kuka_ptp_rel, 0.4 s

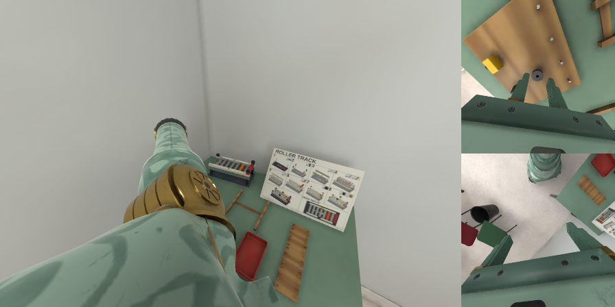R joints 143 33 -102 91 -96 132 -169, 379 -161 1416, 0 0 -100, 0 100 0, 110. L joints 42 93 -132 65 0 33 -20, 6 713 858, 0 -1 -100, 100 -3 0, 36. Torso joints 442. Base. Head 72 32. Camera 63 86 1502, 27 81 -53, 95 -31 0

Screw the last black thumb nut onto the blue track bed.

R: PTP_REL {A1 -0.05, A2 -0.09, A3 -0.04, A4 -0.13, A5 -0.02, A6 -0.01, A7 -0.06}
L: PTP_REL {A1 -0.18, A2 -0.43, A3 -0.15, A4 -0.34, A5 0.64, A6 0.06, A7 -0.31}
